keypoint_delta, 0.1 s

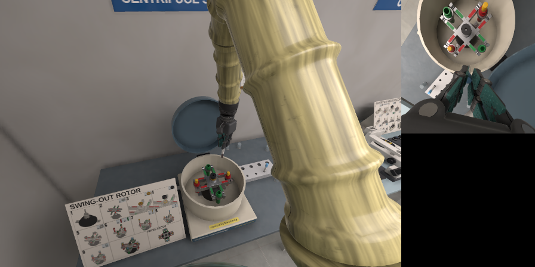R 118 542 611, 0 100 0, -67 0 74, 11. Base. Camera 855, 0 62 79, 100 0 0

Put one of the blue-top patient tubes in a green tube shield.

R452508486494500509505500489 B500500500
